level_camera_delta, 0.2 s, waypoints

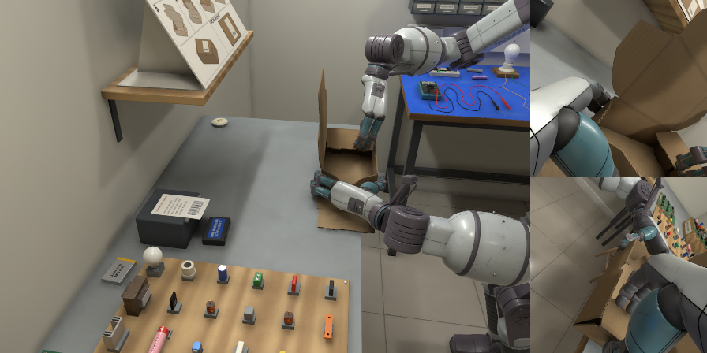R 278 598 1121, -23 96 12, -18 8 -98, 53, tips 22 26 153, 29 100 154, 6 98 154. L 213 630 943, 16 24 96, 99 1 -17, 119, tips 25 18 148, 31 -140 145, 7 -141 148. Base. Camera 1467, -1 55 84, 100 1 0

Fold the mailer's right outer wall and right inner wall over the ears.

R499517501493500500481t502521495i500482498m500491499 L500504500500500499500t498474505i498512504m499510502 B500500500
